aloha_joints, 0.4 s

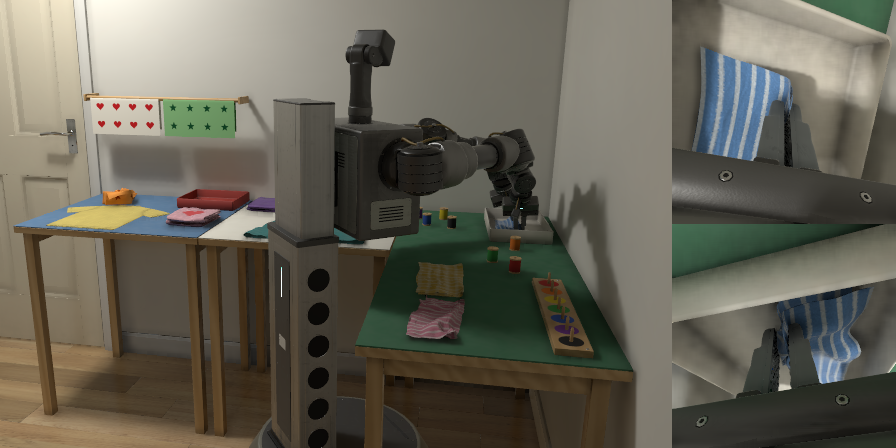R joints 94 -12 -119 44 -44 14 105, 710 83 797, 33 31 -89, -78 62 -8, 10. L joints 93 4 -127 35 -49 10 6, 812 224 796, 48 7 -87, 71 -61 35, 3. Torso joints 604. Base. Camera -752 -1472 1332, 43 87 -25, 90 -44 1
[1.626, 0.076, -2.215, 0.608, -0.848, 0.170, 0.106, 0.03, 1.644, -0.207, -2.073, 0.770, -0.776, 0.248, 1.830, 0.09, 0.604, 0.000, 0.000, 0.000]

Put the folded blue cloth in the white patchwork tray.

[1.587, 0.030, -2.237, 0.508, -0.815, 0.193, 0.096, 0.00, 1.621, -0.201, -2.085, 0.734, -0.750, 0.256, 1.803, 0.05, 0.605, 0.000, 0.000, 0.000]
